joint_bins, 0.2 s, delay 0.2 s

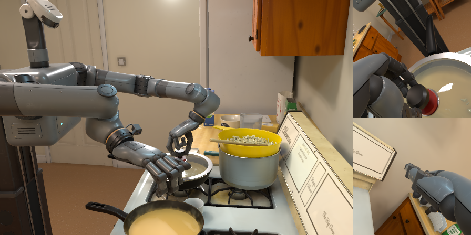R joints 110 121 -115 127 -143 62 -96, 503 -468 1165, 32 -26 -91, 71 -58 41, 0, tips 66 95 79, 27 81 104, 6 85 110, -16 79 105. L joints 72 30 -61 74 111 -105 -105, 525 35 1053, 0 -1 -100, 97 26 0, 27, tips 12 -26 122, 26 -73 124, 6 -66 123, -14 -43 56. Torso joints 770. Base. Camera 568 -1065 1507, -5 96 -28, 100 4 -3

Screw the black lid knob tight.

128 129 128 129 128 128 128 0 128 128 128 128 128 128 128 128 128 128 128 128 129 129 129 130 129 127 130 32 128 129 128 128 127 128 128 128 128 128 128 128 128 128 128 128
